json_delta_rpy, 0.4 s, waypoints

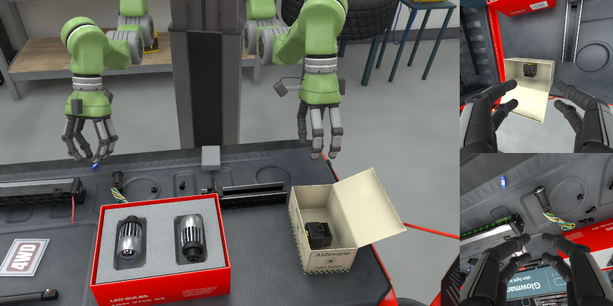R 661 -141 127, 42 0 -91, 10 99 5, 17, tips 19 -17 147, 18 17 147, -18 16 146, -18 -17 146. L 656 356 203, 33 9 -94, -92 -19 -34, 63, tips 18 40 147, 18 -40 147, -18 -39 147, -18 39 147. Camera 1256 239 686, -75 -8 -65, -11 99 1

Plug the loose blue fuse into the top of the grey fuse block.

{"right": {"position": {"x": -69.7, "y": -55.5, "z": -69.1}, "rotation": {"roll": -1.4, "pitch": 5.8, "yaw": -10.9}, "thumb": {"thumb_x": 0.0, "thumb_y": -0.1, "thumb_z": 0.1}, "index": {"index_x": 0.0, "index_y": 0.2, "index_z": 0.1}, "middle": {"middle_x": 0.0, "middle_y": 0.4, "middle_z": 0.1}, "ring": {"ring_x": 0.0, "ring_y": 0.0, "ring_z": -0.4}}, "left": {"position": {"x": 0.1, "y": 0.1, "z": -0.1}, "thumb": {"thumb_x": 0.0, "thumb_y": -0.2, "thumb_z": 0.0}, "index": {"index_x": 0.0, "index_y": 0.1, "index_z": 0.0}, "middle": {"middle_x": 0.0, "middle_y": 0.1, "middle_z": 0.1}, "ring": {"ring_x": 0.0, "ring_y": -0.2, "ring_z": 0.0}}}
